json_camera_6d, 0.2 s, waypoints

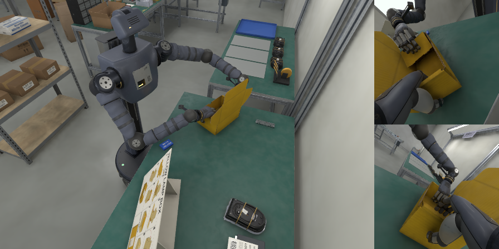R 126 -43 1321, 26 44 86, 66 -73 18, 55, tips 15 13 124, 21 82 125, 4 83 125, -12 82 122, -28 83 110. L 282 -106 1465, 1 69 73, 68 -54 50, 10, tips 15 -34 125, 20 -56 123, 4 -61 124, -13 -67 121, -27 -59 109. Base. Camera 1797, 2 -69 -72
{"right": {"position": [0.126, -0.043, 1.321], "rotation": [-0.702, -0.525, 0.481, 0.664, -0.727, 0.175], "gripper": 0.055, "thumb": [0.015, 0.013, 0.124], "index": [0.021, 0.082, 0.125], "middle": [0.004, 0.083, 0.125], "ring": [-0.012, 0.082, 0.122], "little": [-0.028, 0.083, 0.110]}, "left": {"position": [0.282, -0.106, 1.465], "rotation": [-0.730, -0.491, 0.475, 0.683, -0.536, 0.496], "gripper": 0.010, "thumb": [0.015, -0.034, 0.125], "index": [0.020, -0.056, 0.123], "middle": [0.004, -0.061, 0.124], "ring": [-0.013, -0.067, 0.121], "little": [-0.027, -0.059, 0.109]}, "base": [0.000, 0.000, 0.000]}

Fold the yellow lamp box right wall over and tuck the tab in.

{"right": {"position": [0.130, -0.034, 1.335], "rotation": [-0.702, -0.523, 0.483, 0.693, -0.659, 0.294], "gripper": 0.052, "thumb": [0.015, 0.016, 0.124], "index": [0.021, 0.082, 0.125], "middle": [0.004, 0.084, 0.125], "ring": [-0.012, 0.081, 0.122], "little": [-0.028, 0.083, 0.110]}, "left": {"position": [0.283, -0.099, 1.476], "rotation": [-0.733, -0.506, 0.454, 0.680, -0.535, 0.502], "gripper": 0.000, "thumb": [0.015, -0.040, 0.123], "index": [0.021, -0.059, 0.124], "middle": [0.004, -0.062, 0.125], "ring": [-0.013, -0.067, 0.121], "little": [-0.027, -0.059, 0.109]}, "base": [0.000, 0.000, 0.000]}
